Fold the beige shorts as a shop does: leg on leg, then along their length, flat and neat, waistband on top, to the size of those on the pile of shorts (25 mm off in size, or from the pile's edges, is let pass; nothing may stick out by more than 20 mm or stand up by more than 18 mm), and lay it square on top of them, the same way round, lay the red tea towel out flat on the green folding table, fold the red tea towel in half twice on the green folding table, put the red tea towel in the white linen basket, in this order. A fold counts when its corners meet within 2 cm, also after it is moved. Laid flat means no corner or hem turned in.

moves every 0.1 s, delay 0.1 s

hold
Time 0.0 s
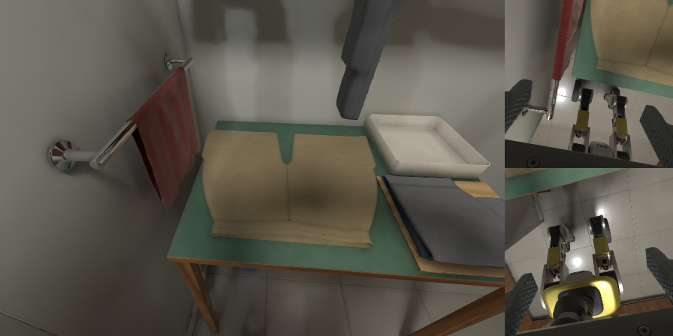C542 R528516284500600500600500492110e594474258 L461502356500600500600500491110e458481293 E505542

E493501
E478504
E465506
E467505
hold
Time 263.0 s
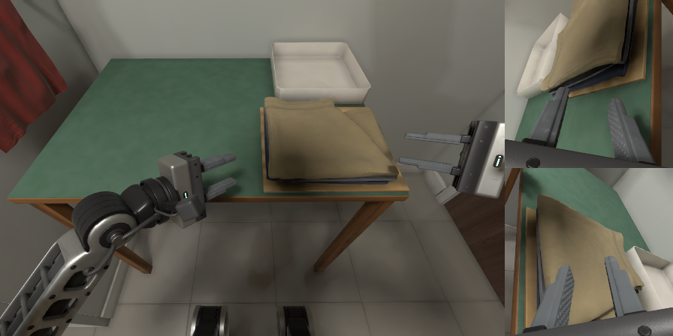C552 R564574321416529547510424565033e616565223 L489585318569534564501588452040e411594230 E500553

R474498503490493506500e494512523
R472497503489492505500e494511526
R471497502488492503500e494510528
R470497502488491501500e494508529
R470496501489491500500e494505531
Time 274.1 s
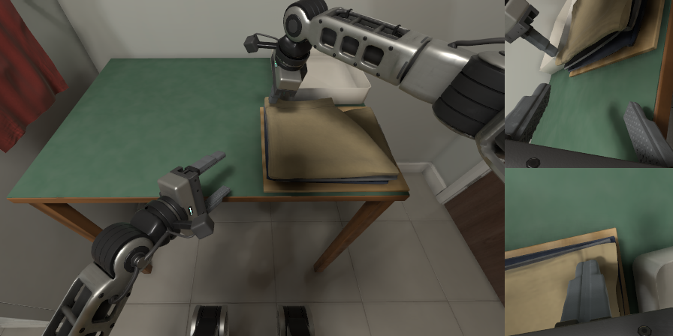C553 R511590379481594527497472596000e568539308 L484592321555526579505594466075e425596214 E500553

R500512502504500501500
R500513500
R500511500
R500508500
R500505500500500500500
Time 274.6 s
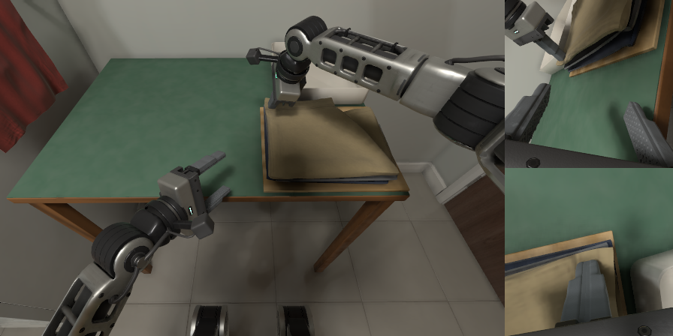C552 R511596381479592533498466594000e569542307 L484592321555526579505594466075e425596214 E500553

R500505500
hold
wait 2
R500495499497500499507
R500487497493500498516
R500484493488501497500 L500500500
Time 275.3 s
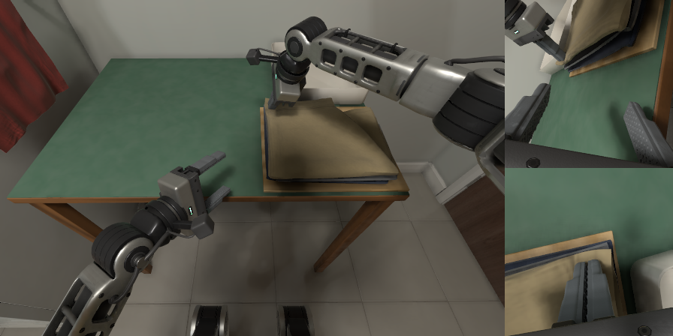C552 R511595381479592532498467594004e569542307 L484592321555526579505594466075e425596214 E500553

R500486487484501496508
R500492479483501496500
R500500473486501496500
R500512474492500498500e508504498
R500522480
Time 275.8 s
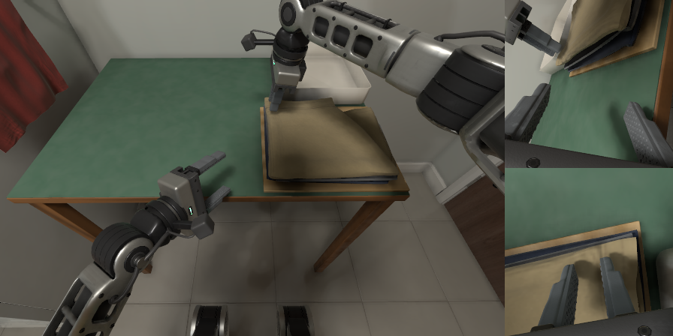C553 R511590372486599507498492600024e562537309 L484592321555526579505594466075e425596214 E500553

R501519489
R500510497
R500505499
hold
hold
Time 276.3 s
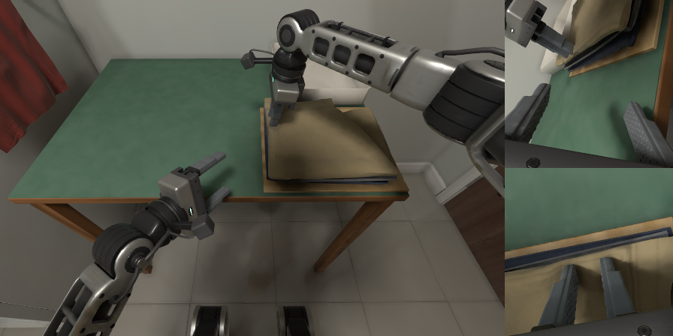C552 R511596367486599506498494600024e566541308 L484592321555526579505594466075e425595214 E500553

R500498499
R500492498499500500503
R500488495499500499500
R500486490498500498504
R500488482497500498500
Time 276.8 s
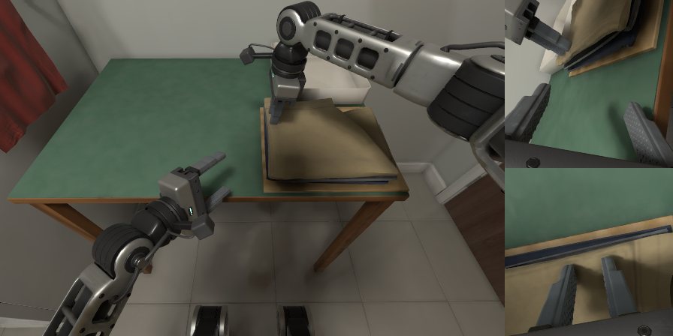C553 R511592365487599504498496600031e566539308 L484592321555526579505594466075e425595214 E500553

R500491475496501498500
R500497472
R500503472499500499500
R500507478e513503496
R500509486e507502498
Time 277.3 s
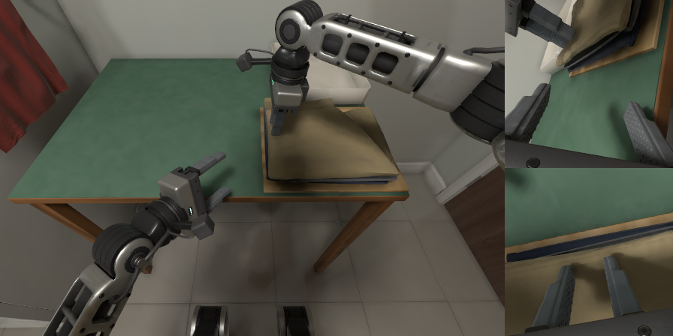C552 R511591351490599500498500600031e573539307 L484592321555526579505594466075e425595214 E500553

R500512493
R500514498
R500511500
R500508500
R500505500
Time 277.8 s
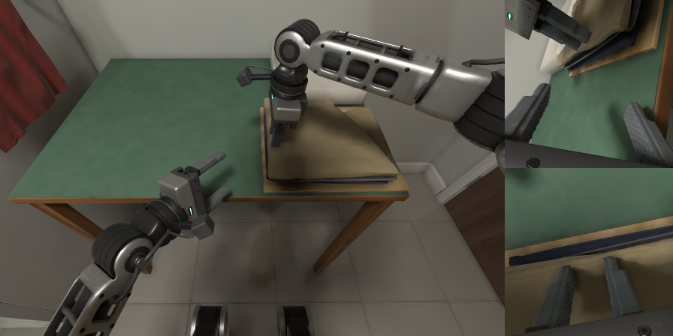C552 R511596349490599500498500600031e575541306 L484592321555526579505594466075e425595214 E500553

hold
hold
R500497500
R501491500500500500494
R503488497
R506488492500500500494
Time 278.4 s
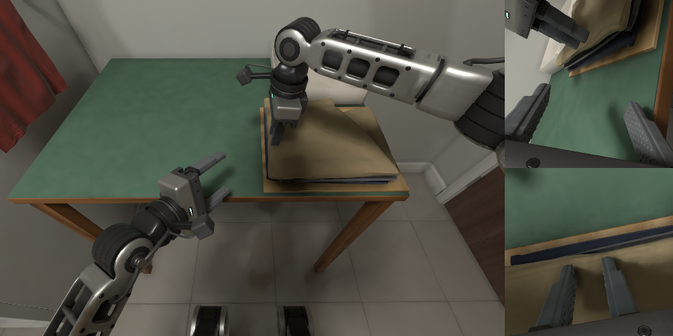C553 R511594348490599500498500600025e575541306 L484592321555526579505594466075e425595214 E500553

R511490485
R516492478500500500494
R518495475
R519498474
R519501474
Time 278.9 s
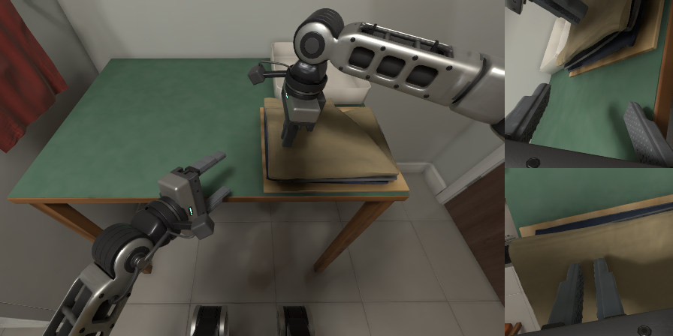C552 R518589339490599500498499600013e585540302 L484592321555526579505594466075e425595214 E500553

R518504475
R513507482e516499490
R508508489499500500503
R503511496
R501514499500500500496
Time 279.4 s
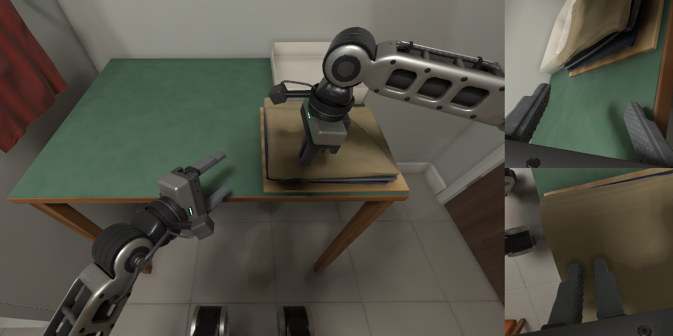C552 R526592328490599500498500600016e596540296 L484592321555526579505594466075e425595214 E500553

R500512500
R500507500500500500497
R500504500500500500494
R500503500500500500504
hold
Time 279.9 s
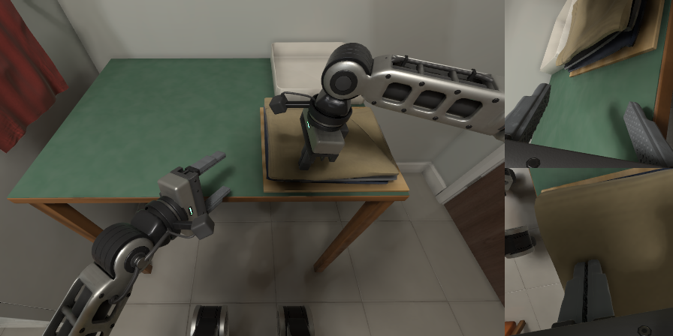C552 R526596328489599500498500600002e596542295 L484592321555526579505594466075e425595214 E500553

hold
hold
hold
R501495500
R503487500
R513483500
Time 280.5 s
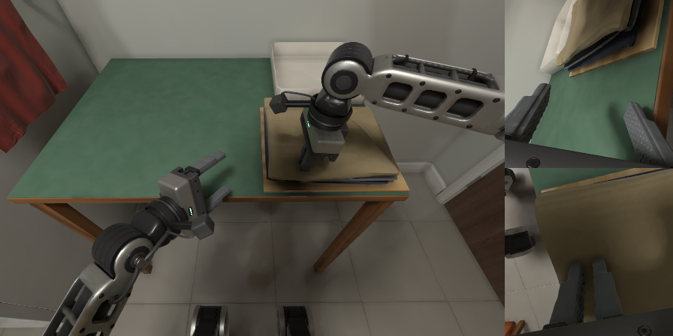C552 R526595328490599500498500600011e596542295 L484592321555526579505594466075e425595214 E500553

R524485500
R530495500
R529505500
R519514500
R507517500
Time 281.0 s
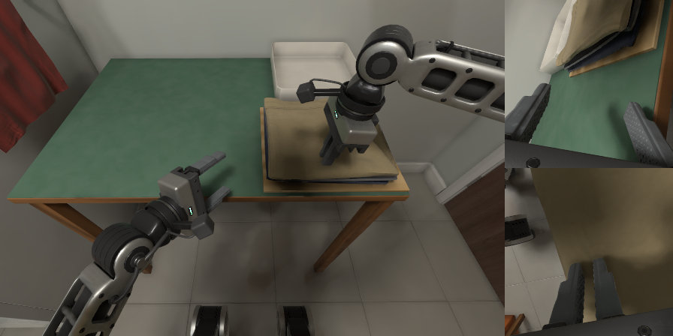C552 R538591328489599500498500600011e604539289 L484592321555526579505594466075e425595214 E500553

R501513501
R500508501
R500504500
hold
hold
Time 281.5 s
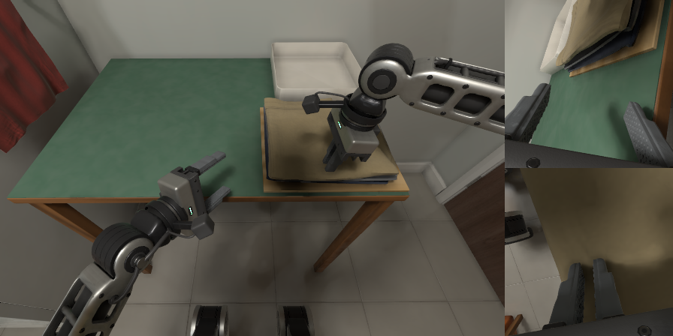C552 R540596328489599500498500600011e605541287 L484592321555526579505594466075e425595214 E500553

R500495500
R503487500
R513483501
R524485501
R530494501
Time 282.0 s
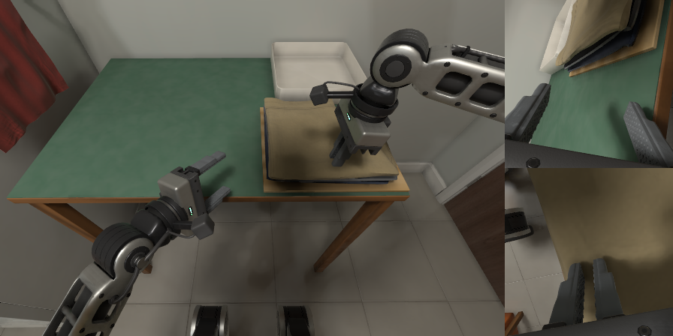C553 R544591328490599500498500600011e607539286 L484592321555526579505594466075e425595214 E500553

R529505501
R518514500
R507517500
R501513500e500500500
R500508500
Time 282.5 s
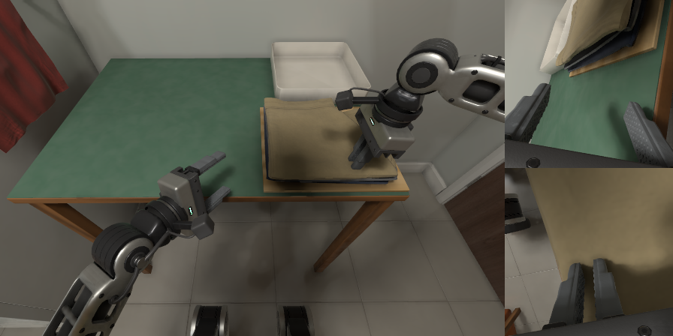C552 R553595329489599500498500600011e612539279 L484592321555526579505594466075e425595214 E500553

R500505500
hold
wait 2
R500495499
R500486499499500500508
R499479499
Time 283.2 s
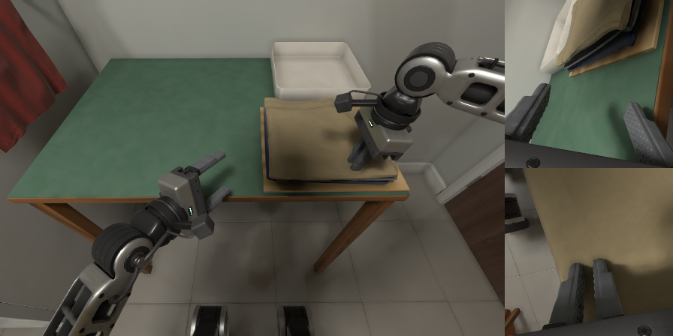C552 R553595329490599500498500600011e612538280 L484592321555526579505594466075e425596214 E500553

R497474498500500500508
R495473496
R493474494500500500506
R492478493
R493482494
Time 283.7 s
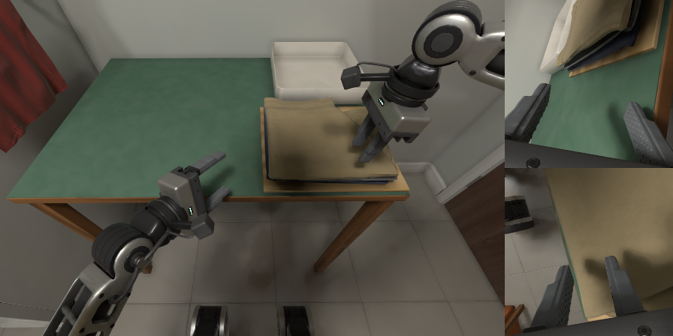C552 R552582327490599500498500600033e612534281 L484592321555526579505594466075e425596214 E500553

R495490496
hold
hold
hold
E509492
E533468
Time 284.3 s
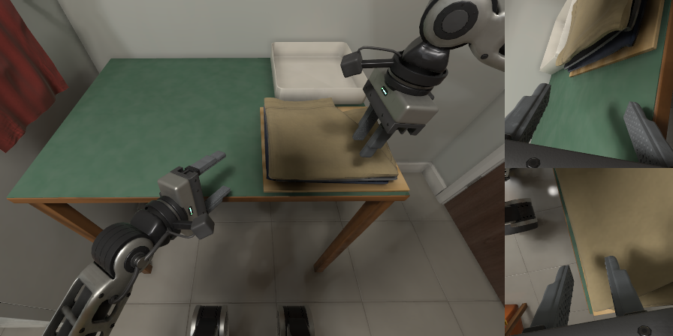C552 R549577325490599500498500600033e612533281 L484592321555526579505594466075e425596214 E500553

E564436
E589411
E596404
E580420
E549450
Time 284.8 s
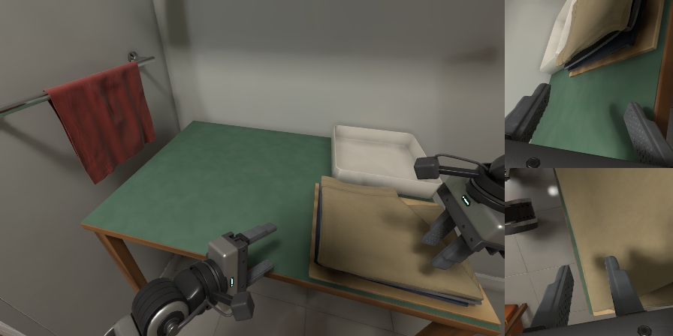C534 R576583299490599503530500595033e621539238 L513598317578526558494594466075e422601234 E519534

hold
hold
hold
hold
hold
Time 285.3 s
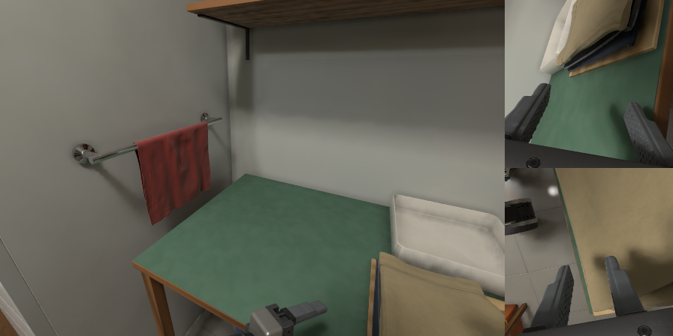C524 R587587284491599505546500589033e621542216 L527601312586526544488594468075e424605245 E528524

hold
L497497507503499501500e503500500
L493494515506499503497e506501500
L491492520508498504500e507502502
L489492521509498505500e506503504
L488492522510498505500
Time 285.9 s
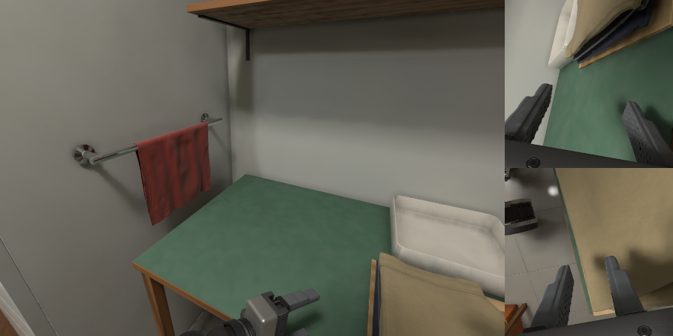C524 R587587284491599505546500589033e621543216 L524599318584525548485596476072e426606246 E529524

L486492524511498506497
L484492526511498506500
L481492525512497506500e496499509
L478493524513497506500e493498506
L475495523513497507496e485494508
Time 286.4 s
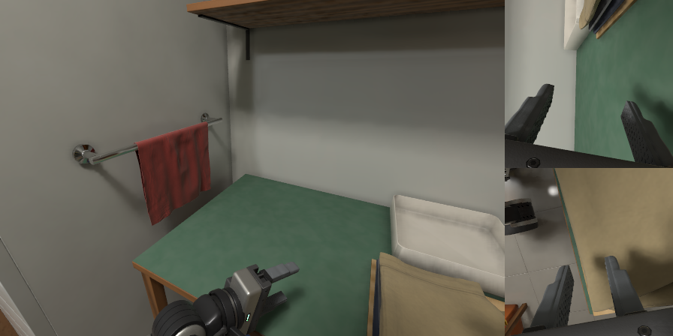C524 R587587284491599505546500589033e621542216 L515594331579523556475597496069e424606252 E529524

L471497522512496509500e483492506
L468499521512495510500e488494498
L465500521511494511500
L461500522511493512500
L459500523511493513500e488493496
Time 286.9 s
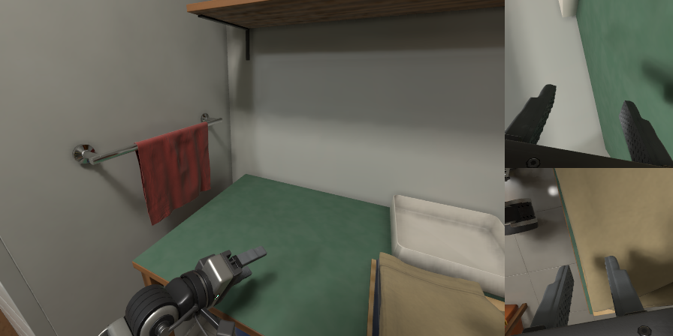C524 R587587284491599505546500589033e621543216 L498593344570523568457589514065e416603254 E528524

L458501523510493513497e489493495
L457500523511493513500e487492497
L457500523511493513500e491495496
L458500522511493513500
L460500521510492513497
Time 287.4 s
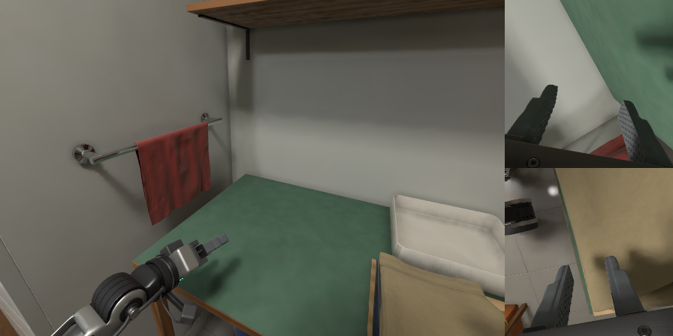C524 R587587284491599505546500589033e621542216 L475593356555523581434572524062e409598252 E529524

L461500519508493514500
L462501517506494515500e495496500
L464502515505495516500
L465503513504495516500
L466504511504495515500e498499499
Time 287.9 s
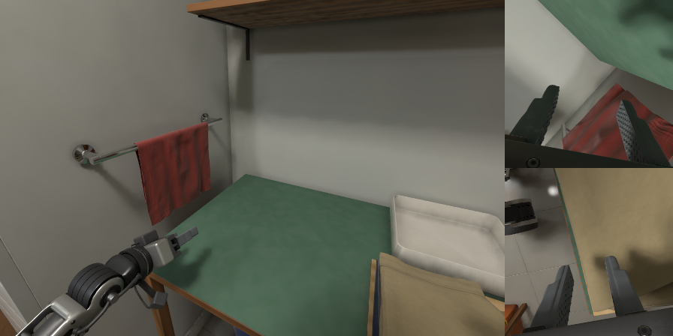C524 R587587284491599505546500589033e621543216 L454594366539524589415547524059e405595252 E529524

L467504510504495514497e504503497
L468503509504495513500
L470503508504495513500e502501497
L472504506503496512500e505504497
L475503505503496511500e507505497
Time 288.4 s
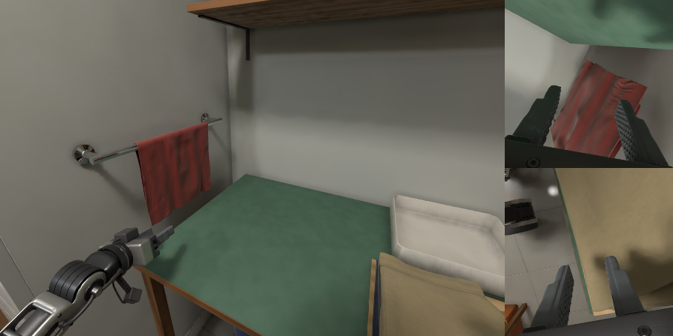C524 R587587284491599505546500589033e621542216 L437596371524526594404521519056e404594251 E529524

L476503504503496511500e507505498
L478503504503497510500e507505498
L481503503502497508500
L484502503502497507500
L490501502e504502500
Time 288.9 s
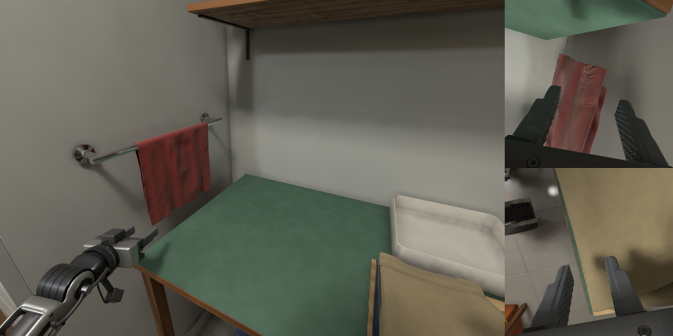C524 R587587284491599505546500589033e621542216 L425598373514525596401503514056e407597250 E529524

Le503502500
L500500500500500500500
L501499500500500501500
hold
hold
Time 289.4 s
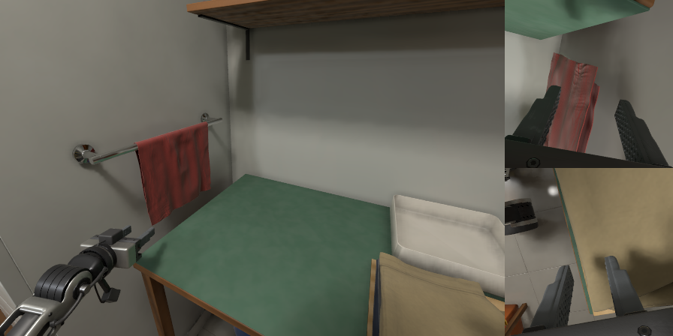C524 R587587284491599505546500589033e621542216 L423598373512524596401500513056e408597250 E529524

L499505505502500499496
L498509511504501499500
L499511517505502499497
L500511520506502499494
L501510522506502499500
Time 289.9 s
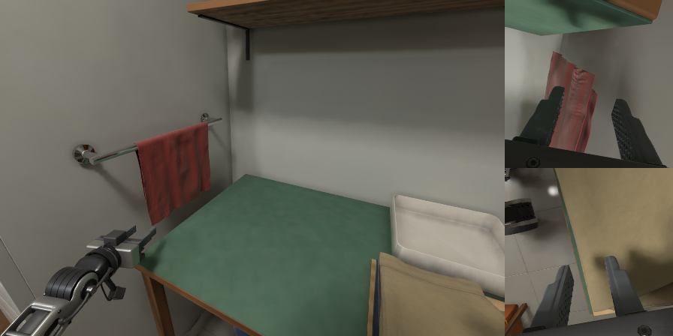C524 R587587284491599505546500589033e621543216 L423601379514518597401500515046e407597253 E529524

L503508523506501499500
L504505524505500500500
L505503523503500500500
L506502520
L506501516501500500497
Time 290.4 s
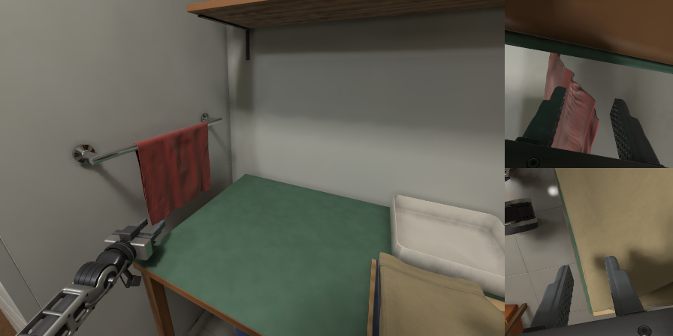C524 R587587284491599505546500589033e621542216 L425605391516509598401500516046e407597265 E529524

L503500509
hold
hold
L500500500500500500494
hold
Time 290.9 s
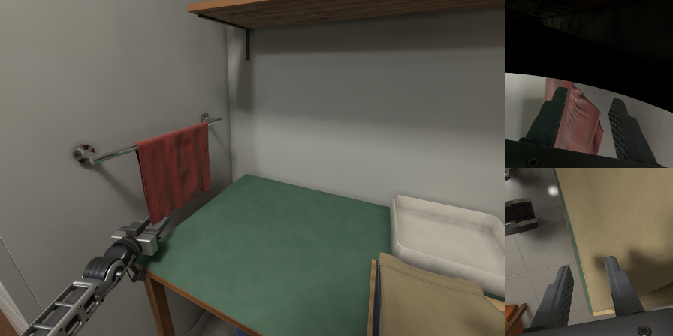C524 R587587284491599505546500589033e621543216 L426605395516509598401500516037e409597269 E529524

L500500500500500500494
hold
L500500500500500500494
hold
L500500500500500500494
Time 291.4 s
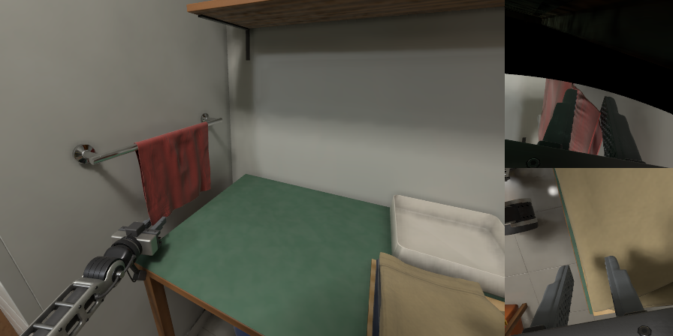C524 R587587284491599505546500589033e621542216 L426605395516509598401499516025e409597269 E529524

hold
L500500500500500500494
hold
L500500500500500500496
hold
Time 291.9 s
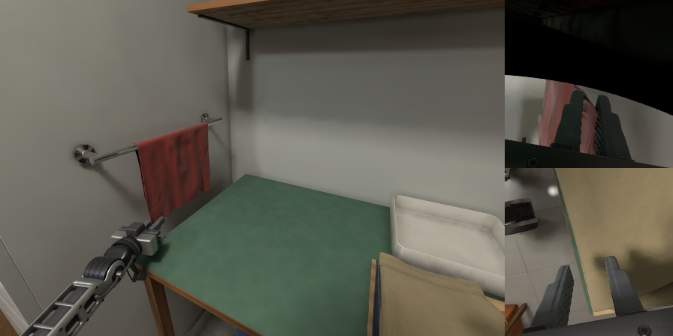C524 R587587284491599505546500589033e621542216 L426605395516509598401499516008e409597269 E529524

L500500500500500500497
hold
L500500500500500500497
hold
hold
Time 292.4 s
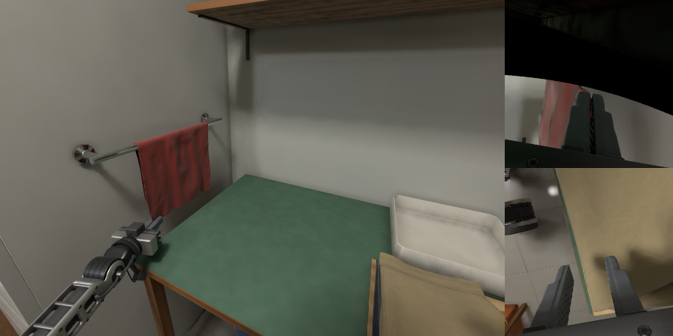C524 R587587284491599505546500589033e621542216 L426605395516509598401499516002e409597269 E529524

L500500500500500500504
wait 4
L507497498500501496500
L514493496499502493500
L518492494499503492500
L519490494500503492500
L520490494499503491500
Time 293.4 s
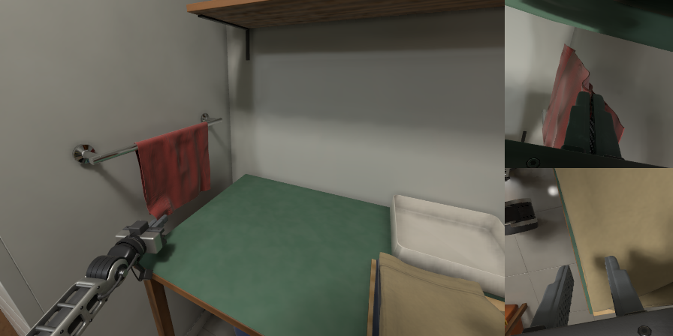C524 R587587284491599505546500589033e621543216 L432602393520508598402509519002e410599268 E528524

L521489494499504490500
L521488493499504489500
L521488492498504489500
L521486492497504489500
L521485491496505489500
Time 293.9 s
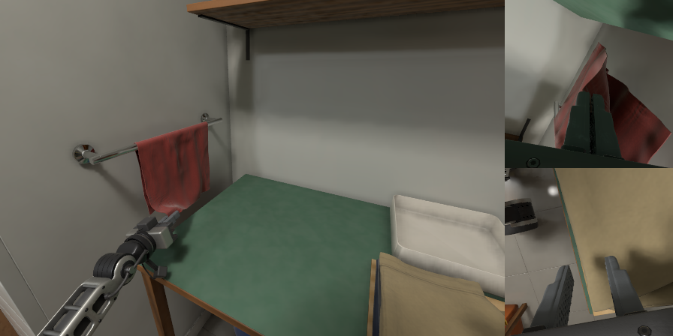C524 R587587284491599505546500589033e621543216 L443595389528506596407528525002e415601266 E529524

L521484491496505488500
L522483491495505487500
L522481491495506487500
L522481491494506487500
L522480491494506487500
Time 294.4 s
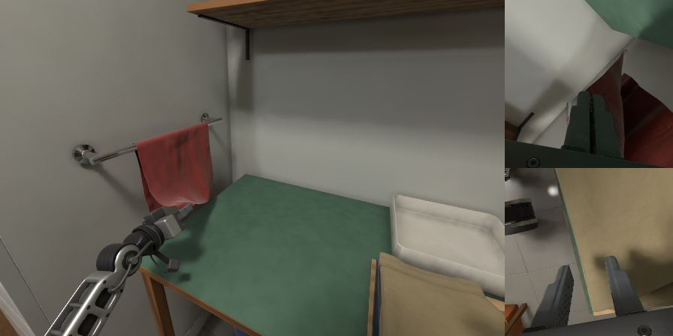C524 R587587284491599505546500589033e621543216 L455586384538507592419551530002e420604266 E528524

L523478490494506486500
L523477490494506486500
L522477489494506486500
L522476489494506485500
L523476489494506485500
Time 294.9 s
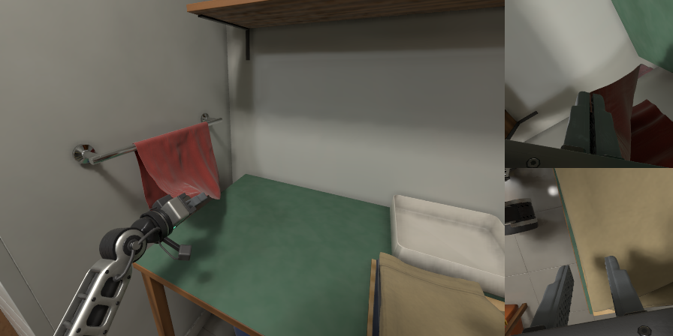C524 R587587284491599505546500589033e621542216 L467574378550506586439574530002e427606269 E528524

L524475489494507485500
L524474489493507485500
L524474488492507486500
L524476488490507488500
L525476487487507491500
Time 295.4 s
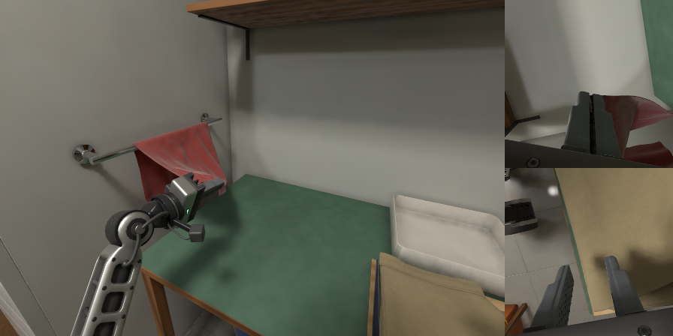C524 R587587284491599505546500589033e621542216 L480560372561502579466591524002e437607275 E529524

L526476487486508493500
L525476486485509493500
L526476486485509493500
L526475486485508493500
L525475486485508493500
